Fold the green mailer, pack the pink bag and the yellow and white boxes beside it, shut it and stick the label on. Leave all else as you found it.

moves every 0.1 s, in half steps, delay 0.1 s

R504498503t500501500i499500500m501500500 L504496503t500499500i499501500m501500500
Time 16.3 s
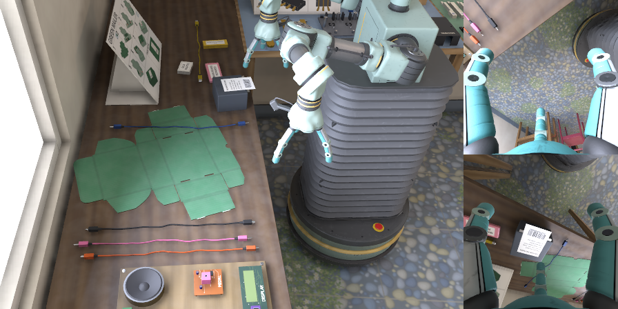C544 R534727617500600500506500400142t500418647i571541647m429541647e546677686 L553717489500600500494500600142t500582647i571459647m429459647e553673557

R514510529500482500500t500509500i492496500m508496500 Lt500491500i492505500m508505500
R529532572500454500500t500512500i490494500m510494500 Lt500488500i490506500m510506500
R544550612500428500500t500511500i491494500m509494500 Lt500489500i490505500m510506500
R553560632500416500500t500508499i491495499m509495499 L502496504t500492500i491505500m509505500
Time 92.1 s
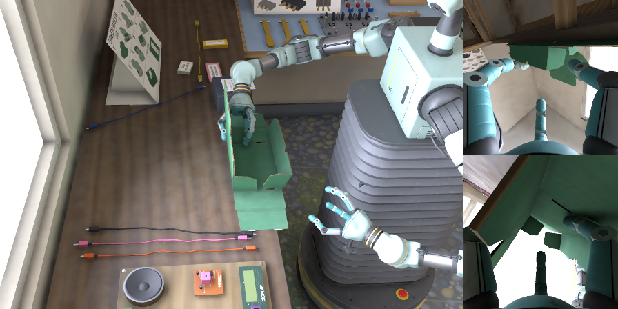C544 R513757542497549413600507501078t500452646i540523647m459524647e570730637 L578765481429503571433530432091t500553646i546473647m453473647e681738417

L531514529498522490500e494492492
Ri549505489 L529512524498520490500e497494493
L525510519498516492500
L519508513497512495500
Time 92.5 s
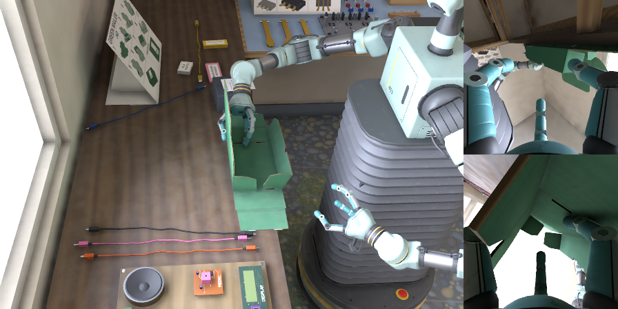C544 R513757542497549413600507501078t500452646i540523647m459524647e570730637 L584768485438507578427533440091t500553646i546473647m453473647e680737416

L513506509498508496500
Rt500503500
hold
Le502504504
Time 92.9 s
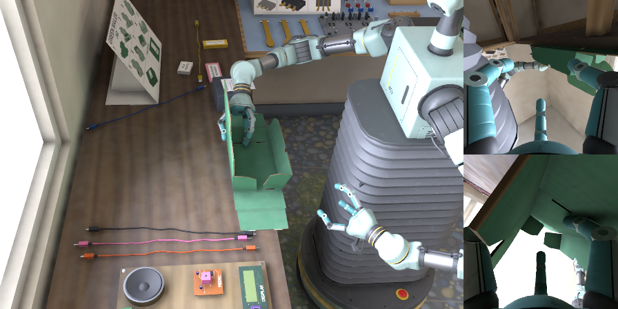C544 R513757542497549413600507501078t500452646i540523647m459524647e570730637 L586769486441508581426534442091t500553646i546473647m453473647e680736415

hold
hold
L499498503
L495500503
R501530502 L461504503
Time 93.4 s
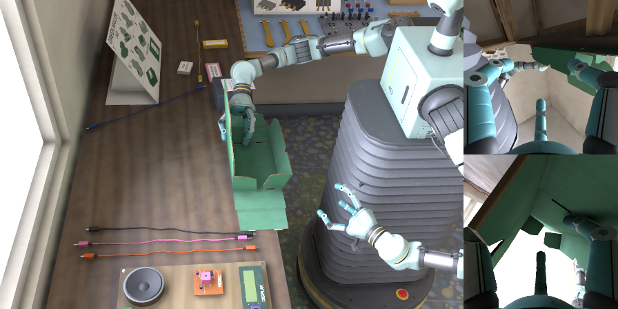C544 R513757542497549413600507501079t500452647i540523647m459524647e570730637 L585768486441508581426534442091t500553646i546473647m453473647e680737416

R501526502 L419508502
R501522502t500504500 L385510500
R501520502 L374510504499500498500
Ri548506489 L383504508
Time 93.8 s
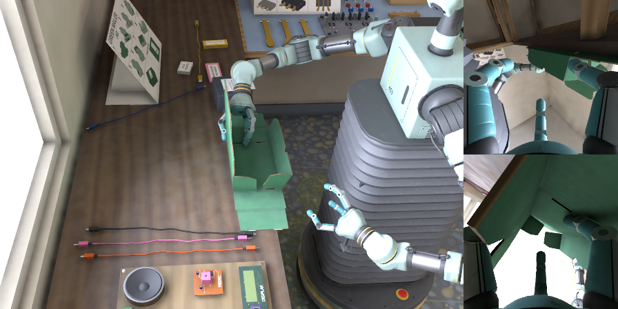C544 R513757542497549413600507501079t500452647i541523646m459524647e570730637 L572770487441508581426534443091t500554646i546473647m453473647e666743415

L399492516497502499500
Ri546506489 L429468513490512498500
L457442507485524496500
Ri545506490 L479430497481538493500
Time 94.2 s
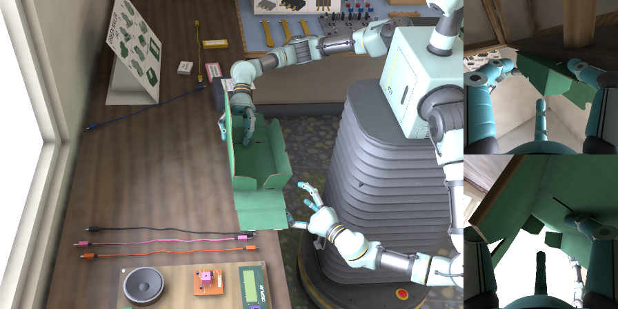C544 R513756542497549413600507501080t500452647i543523646m459524647e570730637 L556768489445510583424533445091t500553646i546473647m453473647e649742411

L488432493483550488500
Ri544506490 L489440492486556484500
Rt500503500 L488444493490560483500
L485452496492562484500
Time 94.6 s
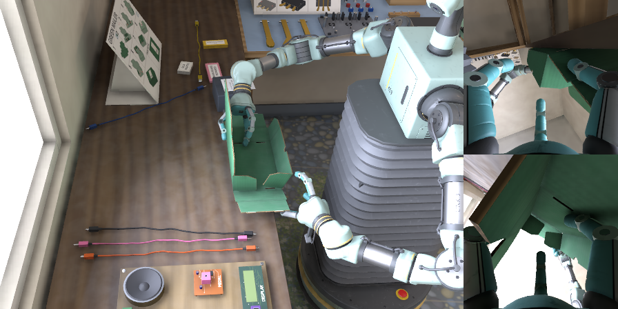C544 R513756542497548412600507500080t500452647i543523646m459524647e570730637 L555758488471521593413535465092t500554646i546473647m453473647e632729405

Ri543506491 L479458499493564486500
L477464502493566490500t500501501
L471466505494566492500
Ri542506492 L458470509498560486500
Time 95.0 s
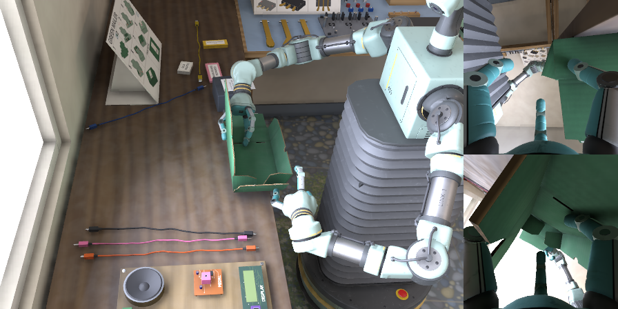C544 R513756542497548412600508501080t500452647i543523646m459524647e570730637 L552752487507527596409542496092t500554647i546473647m453473647e611727410

L447474514499550478500
Ri541506492 L450482521496522478500t500500499
Rt500503499 L464490528494490483500t500501499
Ri540506492 L486498531491460491500
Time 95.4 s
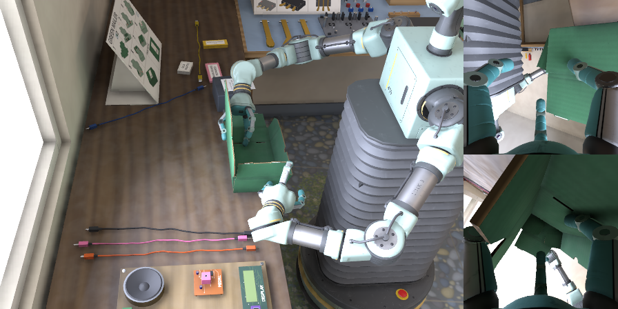C544 R513756542497548413600507501080t500452647i543523646m459524647e570730637 L545748489532526591416552515091t500553647i546473647m454472647e594724420

L501502530489444496500
Ri540506493 L505504529487438500500m499504500
Rt500503500i539506493 L503504530484438499500
L493502528474446497500
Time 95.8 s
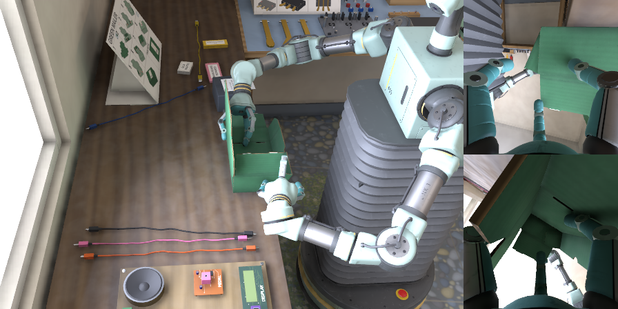C544 R513756542497549413600508501080t500452646i543523646m459524647e570730637 L544749494505533594416553486094t500554646i546473647m454467647e609727412

L484498527464456490500m500507500
Ri538507494 L475496527456464485500
L470498525455468484500m495510500
L474498519465476487500t500499500m492510500
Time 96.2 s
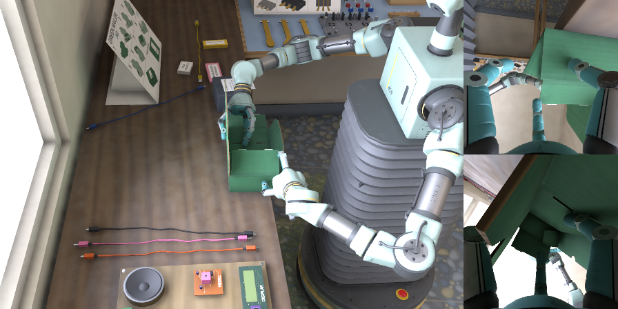C544 R513756543496548412600508500080t500451647i542521647m459524647e571730637 L542750498485551584426551456090t500555646i546473647m461469646e608721409

Ri538509493 Lm489509500
Rt500506500i538510493 Lm485508501
Ri538511493 Lm484504501
Rt500507500i538512493 L494500505t500496500m482504501
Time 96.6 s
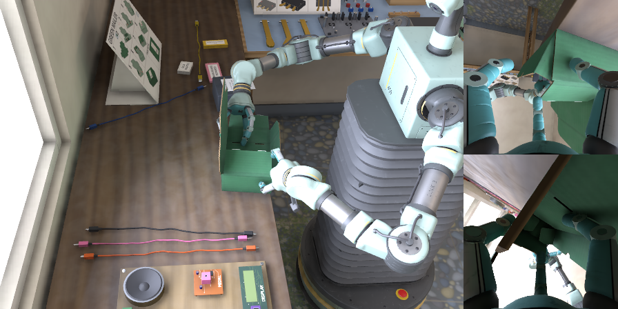C544 R512756543495548412600509499080t500449647i542520647m459524647e571730637 L540750499480561577431547445088t500556646i546473647m464472645e606718409

Rt500508500i538513493 Lt500496501m480504501
L498500505m479504501
Rt500508500i538514493 L509498505t500496501m477503501
Rt500509499 L515498500504504498500t500495500m478505499
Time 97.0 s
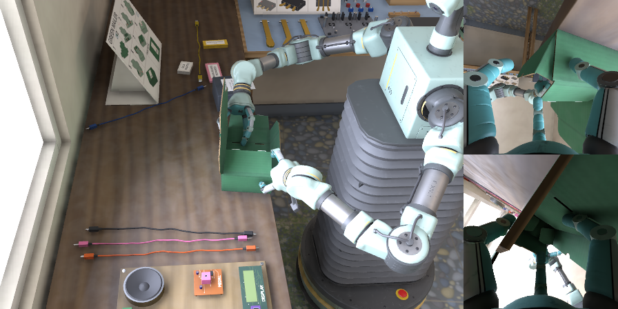C544 R512756543495548412600509499080t500450647i542521647m459524647e571730638 L540750499480561577431547445090t500556647i546473647m460471647e606718409

Ri538515492 L512498492513512499500m478505499
Rt500509499i538515492 L503498483522522501500t500495500m481506498
Ri538516492 L494498478529530502500t500496500i497502500m499503500
L489498476533534504500t500494499i492504499m512504499
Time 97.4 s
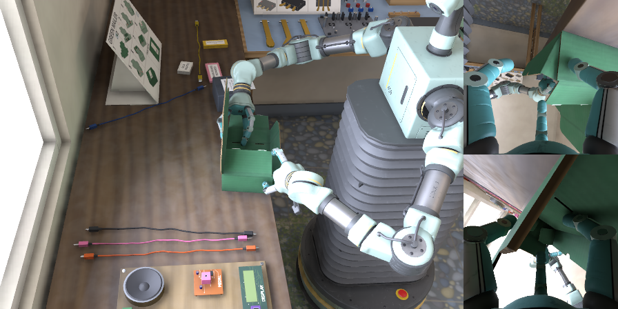C544 R512756543495548413600509500079t500452646i542521647m459524647e571730637 L543750497486555583427551454096t500553647i546473647m445474647e609720408

L486496475535534504500i492505499m516504499
Ri538517492 L482496475535534504500t500494499i493504499m515504499
Rt500505500 L471494480529532500500t500505500i506496500m497496500
Ri537517492 L458494486522528499500t500508501
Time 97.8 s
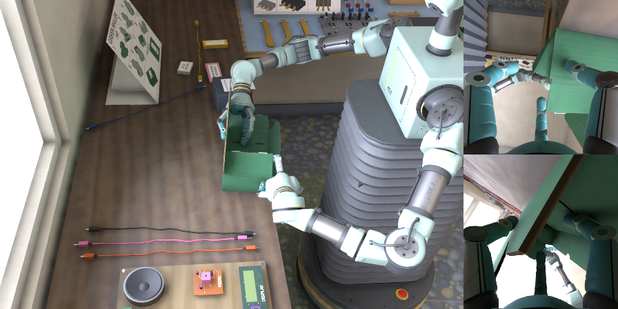C544 R512756543495549413600510500078t500454646i542522647m459524647e571730637 L540749492503537593419556480075t500547646i538478646m461478646e603724413

Rt500504500 L449494491514524498500t500509501
Ri537518492 L453494493509518496500t500505500m493499500
Rt500504499 L469494499505512497500t500503500m492500500
Rt500504499 Li501500500m491500500
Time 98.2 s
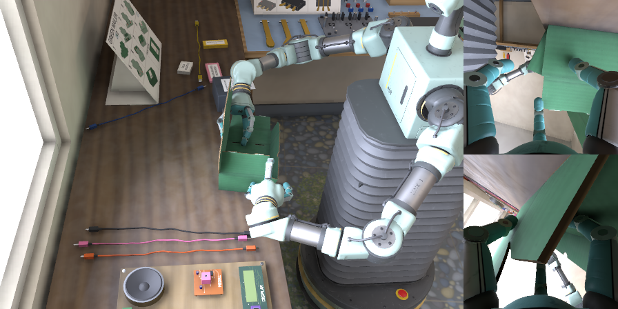C544 R512756543495549413599510500079t500453647i541523647m459524647e571730637 L533748490516529594419558496090t500556646i546473646m460471646e592724421

Lt500501500m490501500
Ri538517492 Lt500500501m490501500
Lt500499500m490502500
Ri538517491 Lm489502500
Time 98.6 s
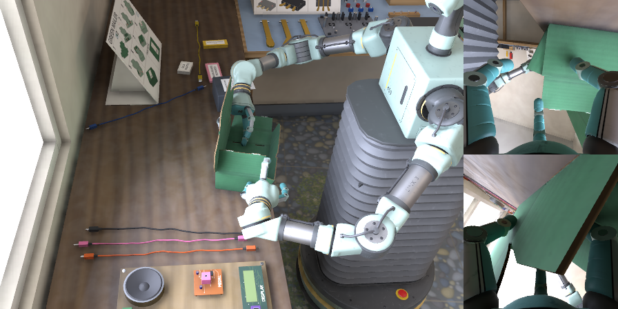C544 R512756543495548413599510500079t500452646i541523647m459524647e571730638 L532748490517528594418558497093t500557647i546473646m457470646e591724422

Rt500505500 L503496505t500498500m489503500
Ri538518491 L509496505m489504500
L512494501502504499500
L512492497505510502500t500497500m489505499
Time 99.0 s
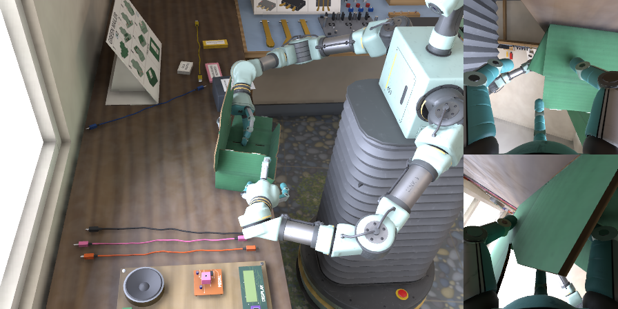C544 R512756543495548413599510500080t500452646i541524647m459524647e571730638 L533748490517528594418557498094t500557647i546473646m453472647e592724421

L503492492511524508500t500496500
L496490486515534513500m493503499
L487488491513528500500t500496500m498502499
Rt500504500 L481486498508516479500m505499500
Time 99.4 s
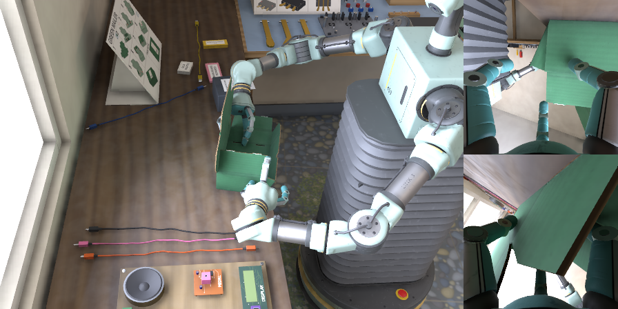C544 R512756542495549413600510500080t500453647i542524647m459524647e571730637 L533747487530522593417553514096t500553647i547473646m445476646e585721426

L478486506500504462500m508498500
Rt500503500 L479486507498500457500
R509524500499504498500 L485492509488500470500t500501500m504499500
R510524502499508498500i537517492 L492500511481500487500t500502500
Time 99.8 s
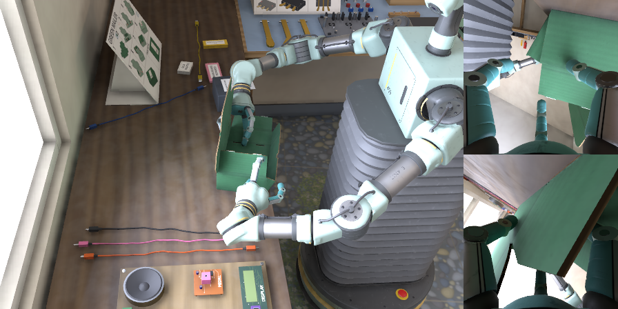C544 R512756542495549413600510500080t500453647i542524647m459524647e571730637 L529745488535516592430569515090t500550646i547473646m452474646e578719434

R508524503499512498500i537516492 L496506515472500502500t500503501m501499501
R510524502497514499500 L500510515471498509500t500504501
R508524503497516499500t500502500 L501508517470496512500
R508524503497514499500i537516493 L501508517473492513500t500504500
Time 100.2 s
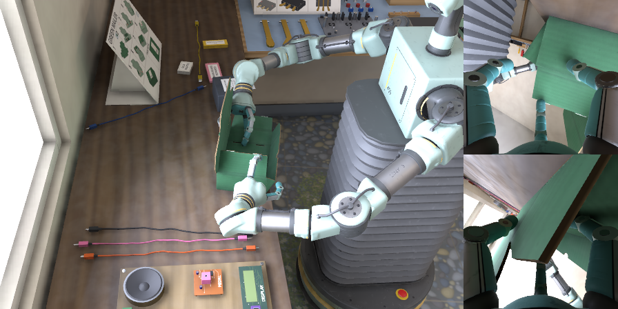C544 R512756543489549413599510493080t500453647i542524647m459524647e572730639 L529747489533532589428569503092t500553647i547473646m453472647e578716431

R508524503498512496500i536516493 L501508517475490512500
L501508517476488511500m501501500
L501504513484492508500
Rt500501500
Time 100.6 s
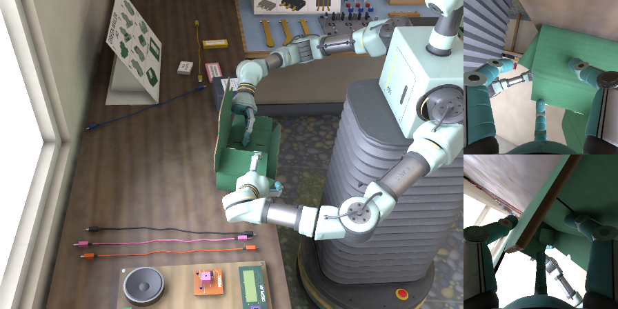C544 R512756543486549414599510489079t500453647i542524647m459524647e573731640 L528748492526546585423563489093t500555647i547473646m453472647e582716427

Ri535516493 L502500504496498502500t500499500
Lm501502500
Rt500500499
R509524500
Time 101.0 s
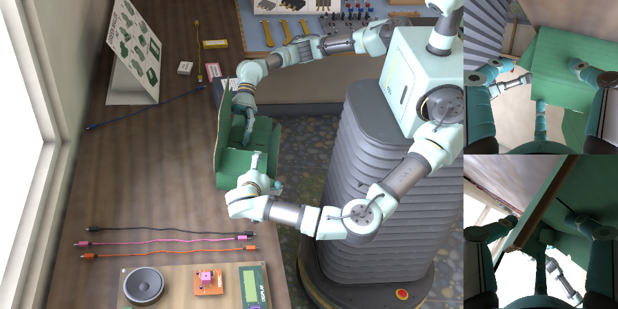C544 R512756543486549414599510489080t500453647i542524647m459524647e573731640 L528748492525547585423563488093t500555647i547473646m453472647e583716426

Ri534516494 L504502505497494504500
L510506511493478512500
Rt500501500 L510506517484466518500t500499500
Ri534516494 L499504522474464521500
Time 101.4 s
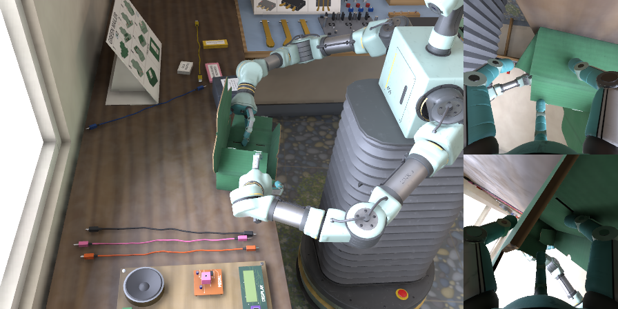C544 R512756543486549414599510489080t500452646i542524647m459524647e573731640 L529750493514551585421558478093t500555647i547473646m453473647e588718422

L488500521474472519500
L486498518481484511500m501502500
Ri533516494
hold
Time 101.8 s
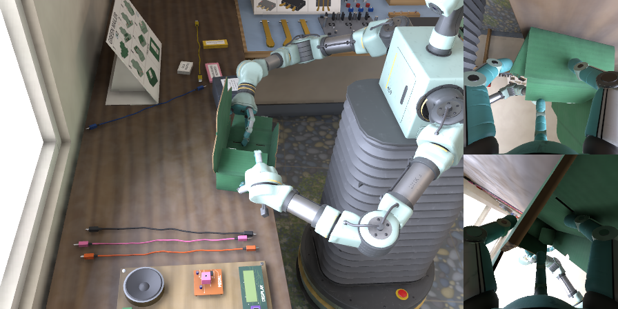C544 R512756543485549414599510489080t500452646i542524647m459524647e573731640 L527750495499561579421548462092t500554647i548473646m454473646e591717419

Rt500501501
Li499501501
Ri533516495 Lt500497500m503503500
Rt500502500i532516495 L495500504488498499500t500496500i499500500m505503500
L488502508476498496500t500496500i500500499
L486502509470498492500t500496500
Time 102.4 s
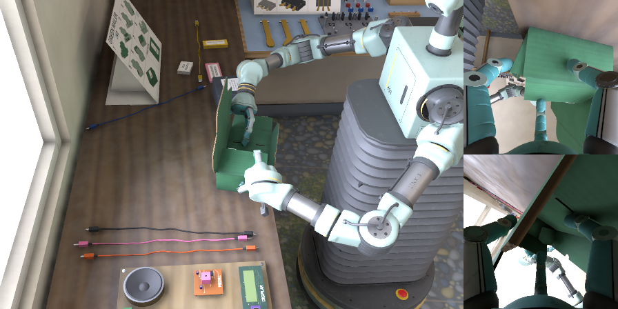C544 R512756543485549414599510489080t500452647i542524647m459524647e573731640 L527750496499564577421547460090t500551647i548472647m455474646e589716419

L488504508471496489500t500495500m504503500
L494506505471496485500t500501500i499501501m504503501
L500508504469498481500m504503500
Rt500502499 L503510505465500477500m504504500
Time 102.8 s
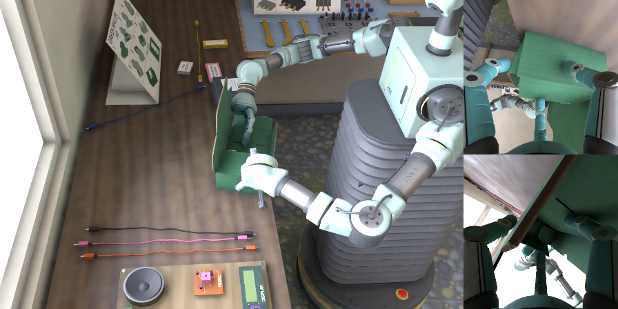C544 R512756543485549414599510489080t500452647i542524647m459524647e573731640 L525752496503576565425544451087t500549647i548472646m458474647e583710423

L503512505460500475500i500501500
L505512506453500475500
L507514506452500478500
L509516505455498484500t500494499i492504500m507505499
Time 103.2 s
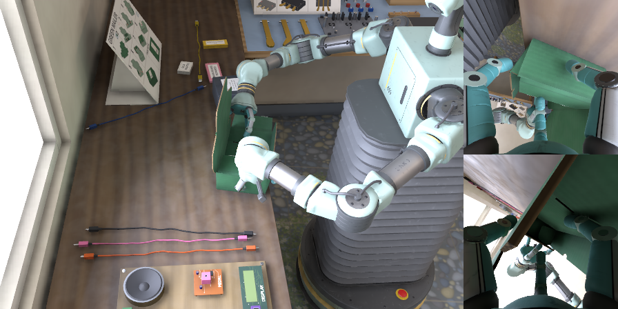C544 R512756543485549414599510489080t500452646i541524647m459524647e573731640 L526754497514588546431542441086t500550647i548473647m459476646e574702431

L508520503462494489500
L510522502468492497500
L511522499473490504500t500498500
L511520499476488509500
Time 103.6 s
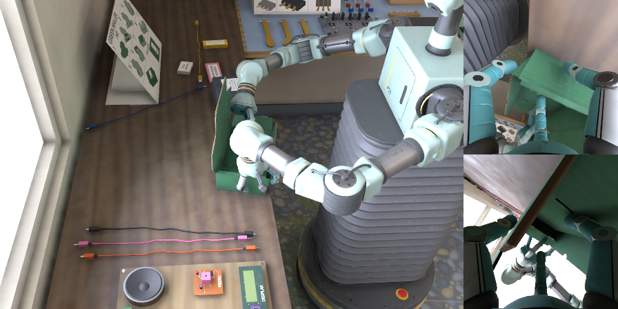C544 R512756543485549414599510489080t500452646i541524647m459524647e573731640 L527757497518595526435531431074t500545646i541476647m463478646e570699436

L511520499478486515500
L513518499479484516500e502510499
Rt500502500 L512516497480484518500
L514510496480484518500
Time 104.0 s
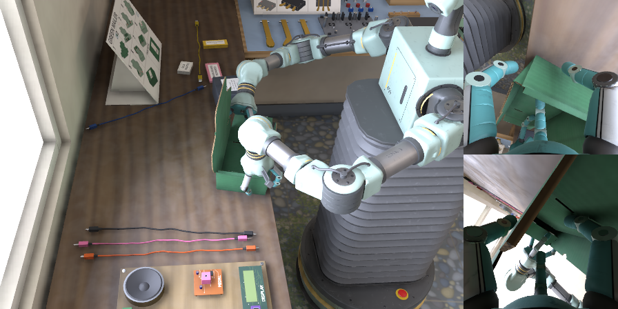C544 R512756543485549414599510489080t500452646i541524647m459524647e573731640 L528760496508599515439517422073t500544646i540477647m463477646e571699435

L513506494481484520500
L514504493481486520500
L514504493483486521500
L516502492487486524500
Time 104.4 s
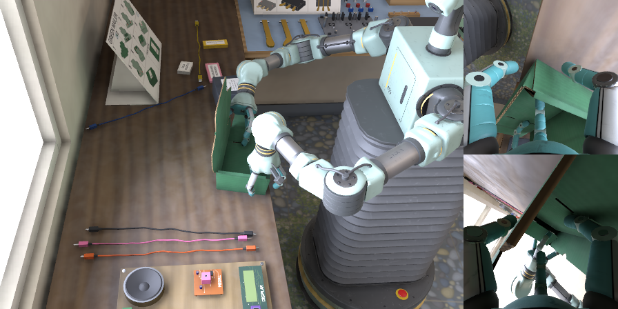C544 R512756543485549414599510489080t500452646i541524647m459524647e573731640 L530760496494600505445501417075t500544646i540477647m461475646e572698434

Ri533515495 L518502492492486526500
L517500490495486527500
L517498490498484523500
L514498491499488516500
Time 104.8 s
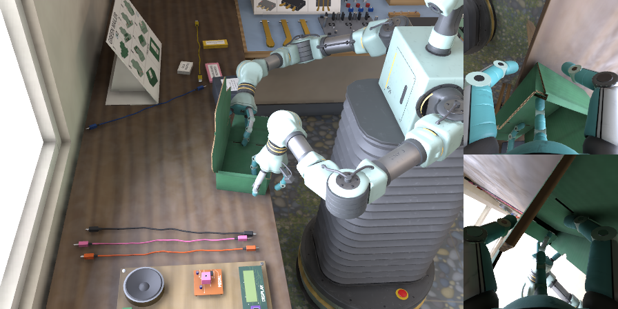C544 R512756543485549414599510489080t500451646i541524647m459524647e573731640 L531760495479598500452489413077t500544646i540477647m459474646e574699431

L508498494502492508500
Ri533515494 L505500496507496501500
L502500495514498498500
Rt500503501 L501498493522500496500
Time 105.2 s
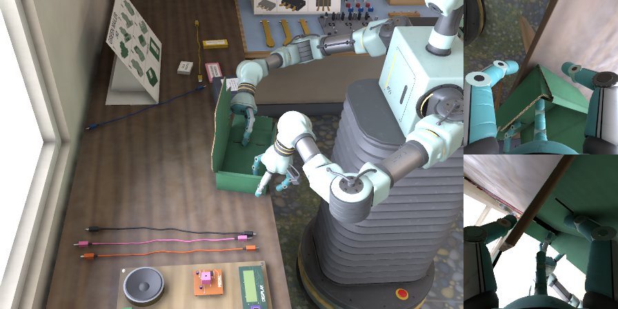C544 R512756543485549414599510489080t500451646i541524647m459524647e573731640 L533760494474596501457489411076t500544646i540477647m460474646e576701429

L500498491527500496500
L500498491529500495500
Rt500503500 L501498493529500495500
L499498494521500497500
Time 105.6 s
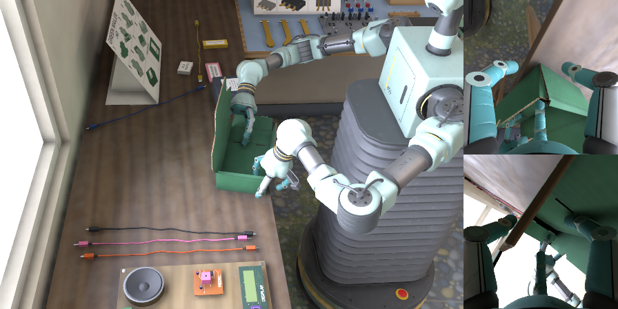C544 R512756543485549414599510489080t500452647i541524647m459524647e573731640 L533760494476596515456503410075t500544646i540477647m462476646e581705423

Rt500503499 Lt500494500i495503499m509508499
hold
Lt500494500i495503499m509508499
Ri534515494 L502498499492500502500t500495499i495503499m510508498
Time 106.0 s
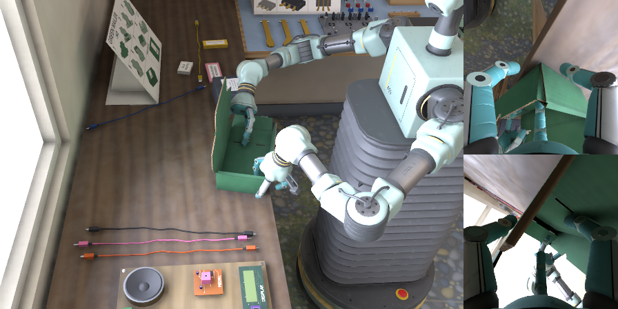C544 R512756543485549414599510489080t500452647i541524647m459524647e573731640 L532760494477595521456510411066t500539646i536479646m465478646e583706422

L503500501479500503500
L503500501470500503500
L503500501470498503500t500499500
L502500499478498501500
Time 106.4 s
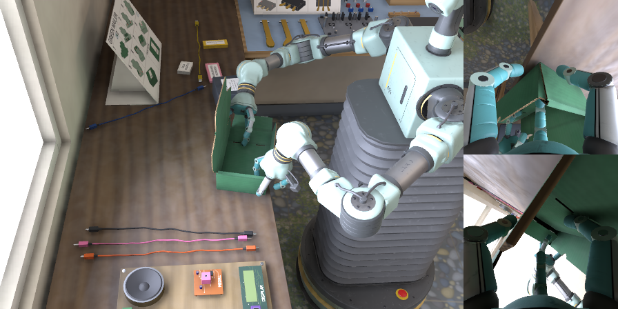C544 R512756543485549414599510489080t500452647i541524647m459524647e573731640 L532760494475596511456499410058t500535645i532481645m467480646e578703426

hold
hold
hold
Ri534515493
